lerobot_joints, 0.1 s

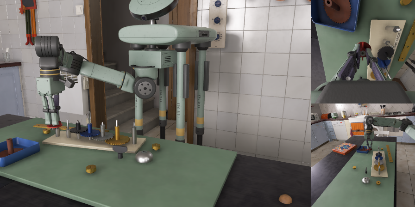R joints 48 108 -77 91 -72 102 -64, 744 8 127, 1 0 -100, -93 -37 -1, 15. Torso joints 496. Base. Camera 1258 811 395, -79 -57 -24, -58 81 0
{"j1.pos": 47.5, "j2.pos": 108.1, "j3.pos": -76.6, "j4.pos": 90.8, "j5.pos": -71.6, "j6.pos": 102.0, "j7.pos": -64.0, "grip.pos": 12, "t1.pos": 496.1, "forward.pos": 0.0, "left.pos": 0.0, "turn_left.pos": 0.0}

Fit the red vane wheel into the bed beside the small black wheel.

{"j1.pos": 54.9, "j2.pos": 109.0, "j3.pos": -72.1, "j4.pos": 98.4, "j5.pos": -67.9, "j6.pos": 103.7, "j7.pos": -62.2, "grip.pos": 0, "t1.pos": 496.1, "forward.pos": -0.1, "left.pos": 0.1, "turn_left.pos": 0.0}
